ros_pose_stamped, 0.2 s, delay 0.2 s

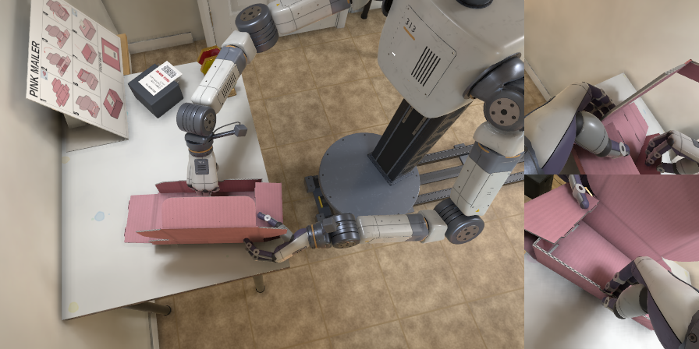R 670 -51 850, -4 -9 -99, 47 88 -10, 0, tips 15 38 124, 22 50 125, 3 51 125, -12 50 122, -28 49 109. L 640 128 880, 52 -85 -12, -83 -53 14, 57, tips 14 -2 125, 21 -73 125, 4 -74 125, -13 -75 121, -28 -95 107. Camera 717 344 1761, -18 -36 -92, -87 49 -2
right_pose: {position: {x: 0.6704, y: -0.0508, z: 0.8503}, orientation: {x: -0.241, y: -0.969, z: 0.050, w: 0.009}}
right_gripper: {position: 0.0000}
right_thumb: {thumb_x: 0.0155, thumb_y: 0.0380, thumb_z: 0.1243}
right_index: {index_x: 0.0223, index_y: 0.0501, index_z: 0.1252}
right_middle: {middle_x: 0.0033, middle_y: 0.0506, middle_z: 0.1245}
right_ring: {ring_x: -0.0123, ring_y: 0.0499, ring_z: 0.1218}
right_little: {little_x: -0.0275, little_y: 0.0487, little_z: 0.1094}
left_pose: {position: {x: 0.6404, y: 0.1277, z: 0.8801}, orientation: {x: 0.677, y: -0.316, z: 0.555, w: 0.366}}
left_gripper: {position: 0.0569}
left_thumb: {thumb_x: 0.0145, thumb_y: -0.0016, thumb_z: 0.1252}
left_index: {index_x: 0.0210, index_y: -0.0728, index_z: 0.1248}
left_middle: {middle_x: 0.0041, middle_y: -0.0741, middle_z: 0.1255}
left_ring: {ring_x: -0.0126, ring_y: -0.0747, ring_z: 0.1214}
left_little: {little_x: -0.0279, little_y: -0.0952, little_z: 0.1069}

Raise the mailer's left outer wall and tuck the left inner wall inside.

right_pose: {position: {x: 0.6699, y: -0.0516, z: 0.8450}, orientation: {x: -0.242, y: -0.969, z: 0.052, w: 0.011}}
right_thumb: {thumb_x: 0.0193, thumb_y: 0.0716, thumb_z: 0.1069}
right_index: {index_x: 0.0191, index_y: 0.0332, index_z: 0.1172}
right_middle: {middle_x: 0.0047, middle_y: 0.0422, middle_z: 0.1208}
right_ring: {ring_x: -0.0115, ring_y: 0.0460, ring_z: 0.1198}
right_little: {little_x: -0.0275, little_y: 0.0485, little_z: 0.1094}
left_pose: {position: {x: 0.6410, y: 0.1285, z: 0.8769}, orientation: {x: 0.678, y: -0.319, z: 0.554, w: 0.363}}
left_gripper: {position: 0.0681}
left_thumb: {thumb_x: 0.0215, thumb_y: 0.0134, thumb_z: 0.1232}
left_index: {index_x: 0.0210, index_y: -0.0758, index_z: 0.1248}
left_middle: {middle_x: 0.0041, middle_y: -0.0743, middle_z: 0.1256}
left_ring: {ring_x: -0.0127, ring_y: -0.0746, ring_z: 0.1214}
left_little: {little_x: -0.0277, little_y: -0.0953, little_z: 0.1074}
